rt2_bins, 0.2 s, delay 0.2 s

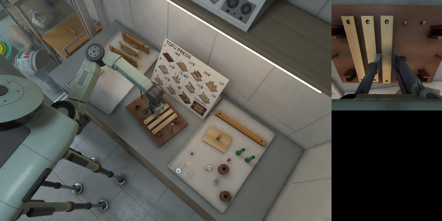R 529 -307 54, -1 0 -100, 36 93 0, 23. Base. Camera 138 -581 1212, 34 19 -92, 49 -87 1

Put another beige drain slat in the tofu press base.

0 128 128 128 128 128 128 222 128 128 128
